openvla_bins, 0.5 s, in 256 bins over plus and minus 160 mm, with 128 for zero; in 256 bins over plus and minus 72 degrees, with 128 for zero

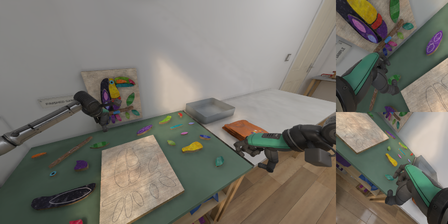R 284 172 388, 0 88 48, -61 -38 69, 25, tips 16 20 106, 17 75 108, 6 43 74, -10 40 66, -21 39 60. L -320 82 597, 0 88 48, 32 45 -83, 31, tips 16 -15 107, 16 -78 107, 6 -44 75, -10 -40 66, -21 -39 60. Base. Camera 1288, -1 -88 -48

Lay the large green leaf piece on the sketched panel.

128 128 128 128 128 128 66 128 128 128 128 128 128 128 128 128 128 128 128 128 128 128 82 172 151 122 120 146 82 128 128 128 128 128 128 128 128 128 128 128 128 128 128 128 128 128 128
